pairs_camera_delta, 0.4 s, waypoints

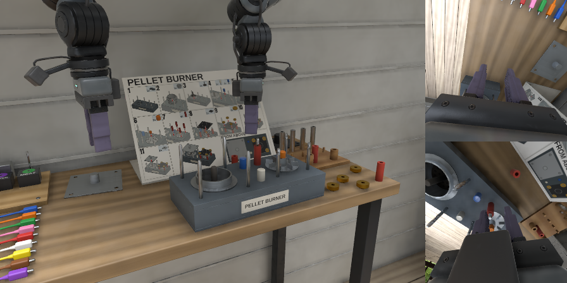R 96 -36 812, 2 95 31, 17 -31 93, 32. L -212 0 618, 3 95 31, -50 -25 82, 36. Base. Camera 373, -3 -95 -31

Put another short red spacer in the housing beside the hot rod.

R: position x=-36 y=+18 z=+76 rotation rx=-0.7 ry=-20.1 rz=-6.9 | L: position x=+0 y=+0 z=+0 | base forward=+0 left=+0 turn_left=+0.0
